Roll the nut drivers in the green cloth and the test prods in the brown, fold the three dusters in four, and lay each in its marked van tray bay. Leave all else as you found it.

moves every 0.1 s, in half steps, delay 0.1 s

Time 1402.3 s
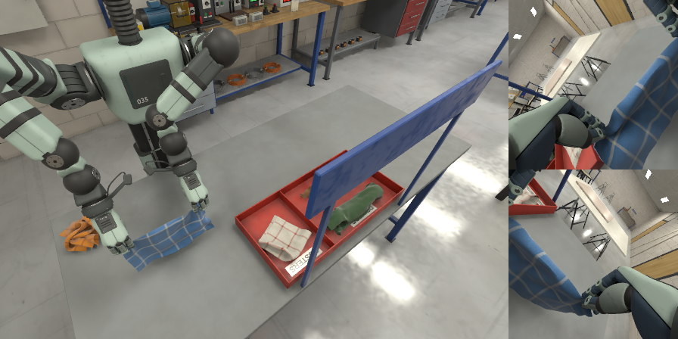C545 R420648335499600503558503419000t512534606i518542606m504542606r489538602e371539362 L460649364499600503441497581000t513468605i519458606m502460605r490462602e481558417

R482496529501500502500 L483496531503500501500
R482500529 L483502531
R484502528501500502500 L484502528
R485502530 L484502528501500502500
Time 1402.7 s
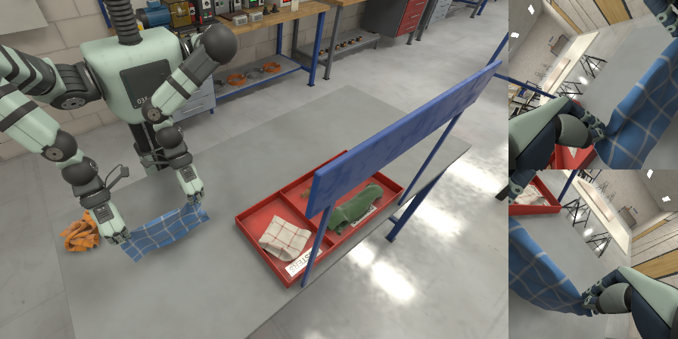C545 R416648341498600504558504419000t512534606i518542606m504542606r489538602e369537364 L456648370498600504441496581000t513468605i519458606m502460605r490462602e479556418

R485502530 L483502531
R484500528502500499500 L485502530
R484500528 L485500530502500499500
R486502528501500502500 L483500526
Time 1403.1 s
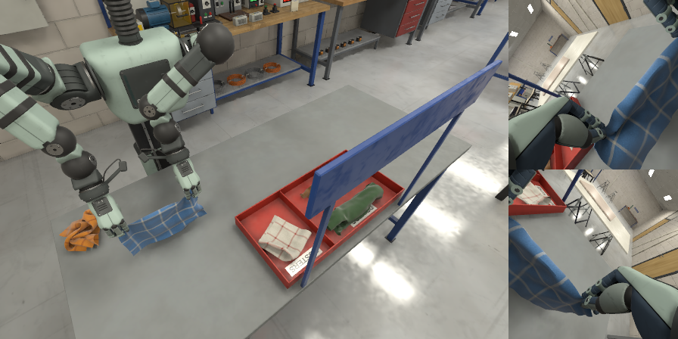C545 R412649348498600505558505419000t512534606i518542606m504542606r489538602e367536364 L452649377498600505441495581000t513468605i519458606m502460605r490462602e477555417

R491500518501500502500 L489500518
hold
hold
hold
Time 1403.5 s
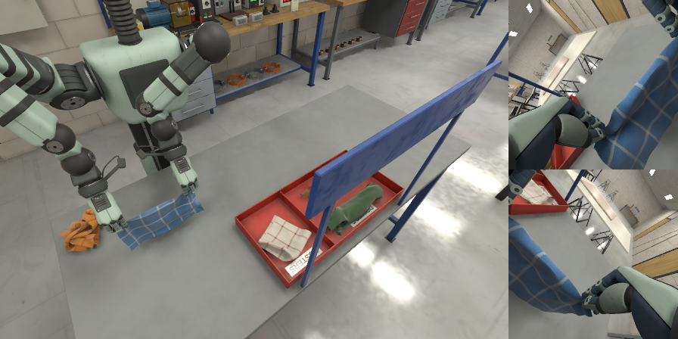C545 R411649350497600505558506419000t512534606i518542606m504542606r489538602e367536365 L450649379498600505441495581000t513468605i519458606m502460605r490462602e476555417

hold
hold
L499500503
hold
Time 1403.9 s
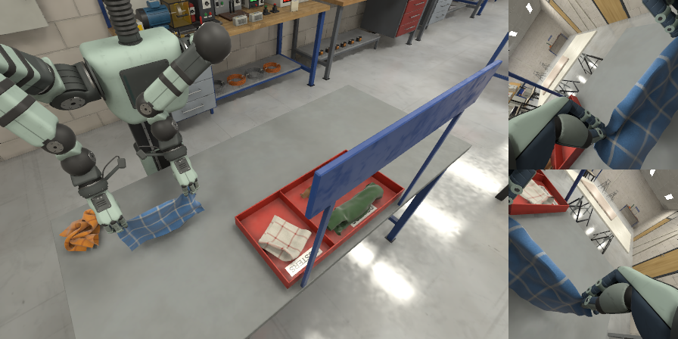C545 R411649350497600505558506419000t512534606i518542606m504542606r489538602e367536365 L450649378498600505441495581000t513468605i519458606m502460605r490462602e476555417

hold
hold
hold
hold
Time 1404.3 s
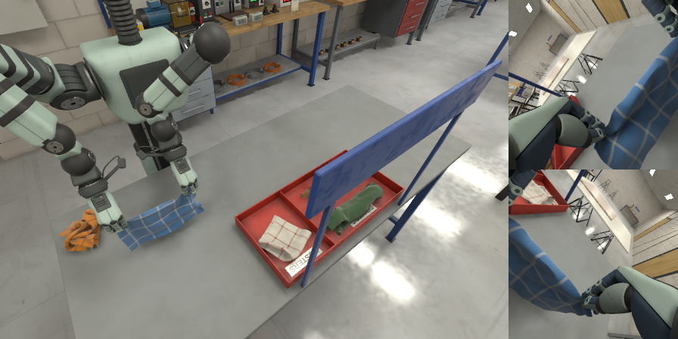C545 R411649350497600505558506419000t512534606i518542606m504542606r489538602e367536365 L450649378498600505441495581000t513468605i519458606m502460605r490462602e476555417

hold
hold
hold
R503514501 L504514499499500503500
R506528498 L507526496e512528492
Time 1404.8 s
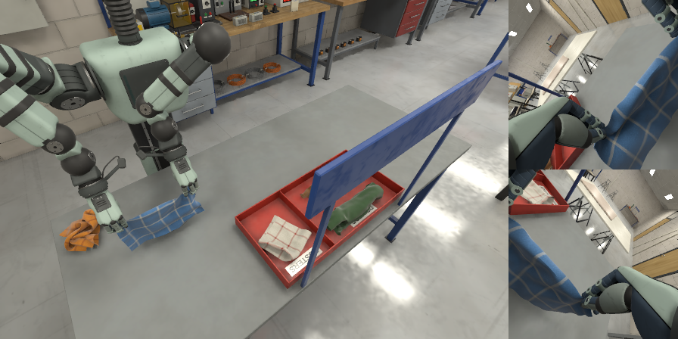C545 R411649350497600505558506419000t512534606i518542606m504542606r489538602e367536365 L450650378497600505441495581000t513468605i519458606m502460605r490462602e476555417

R508532493497498499500 L508532493
R510532491 L508532491
R511524488 L506524487498500501500
R512516486 L512516484
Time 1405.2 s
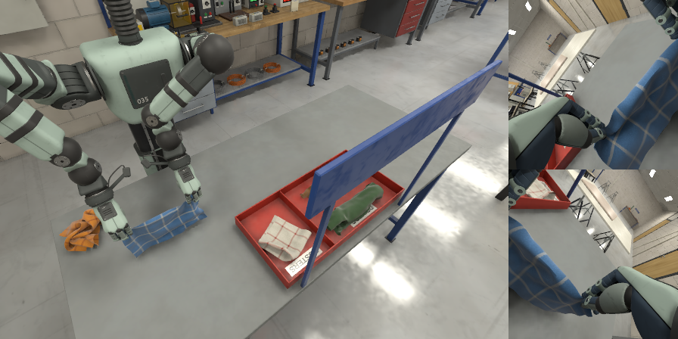C545 R413656347497600504559505419000t512534606i518542606m504542606r489538602e370542360 L452657376496600505441494581000t513468605i519458606m502460605r490462602e477561415

R513514483 L515514482
R515514482 L515514482
R515514481 L515514481
R514514479 L515514481
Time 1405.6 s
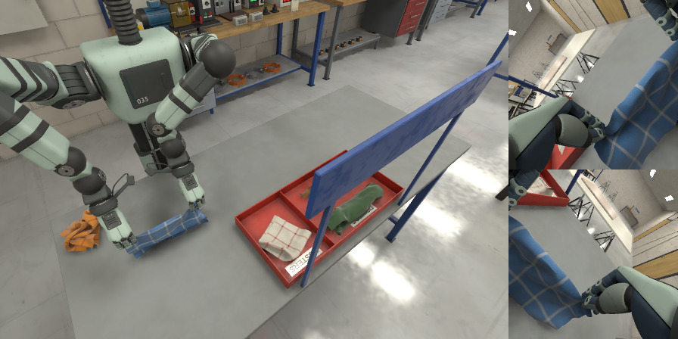C545 R416660343497600504559505419000t512534606i518542606m504542606r489538602e373546357 L455660371496600504441495581000t513468605i519458606m502460605r490462602e478564414

R516510478 L516508478
R516502478 L516502478
R516500478 L516502478
R518500477 L518502477
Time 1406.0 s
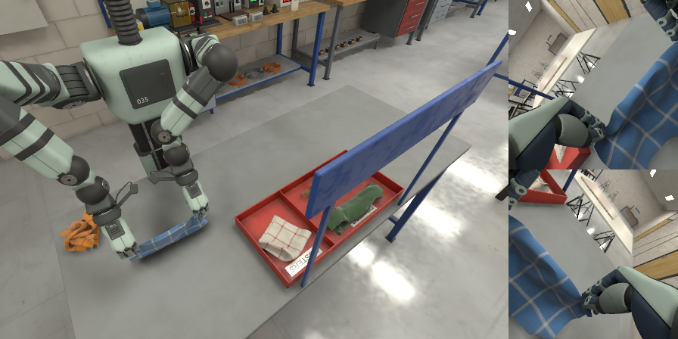C545 R419662338497600504559505419000t512534606i518542606m504542606r489538602e375548356 L458662366496600504441494581000t513468605i519458606m502460605r490462602e480566414

R518500477 L517502475
R517500475 L517500475
R517502475 L518500477
R516500478 L517500480
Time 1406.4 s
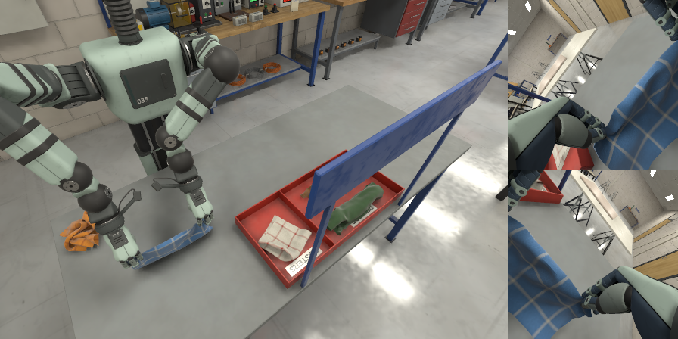C545 R423662332497600504559505419000t512534606i518542606m504542606r489538602e377550356 L462663360496600504441494581000t513468605i519458606m502460605r490462602e481567414

R509498489 L511500488
R504498499
hold
hold
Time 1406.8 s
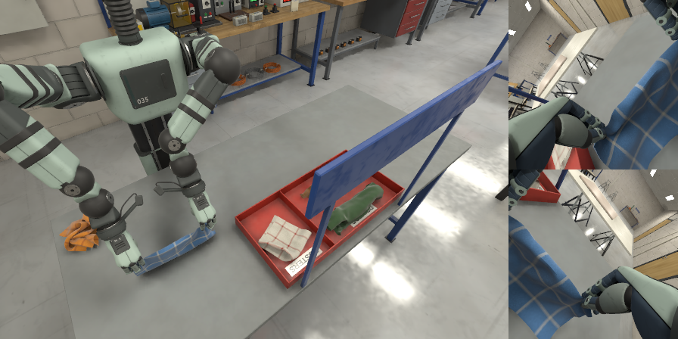C545 R425663329497600504559505419000t512534606i518542606m504542606r489538602e379551355 L464663357496600504441494581000t513468605i519458606m502460605r490462602e481568414

hold
hold
hold
hold
R504492494 L504492494
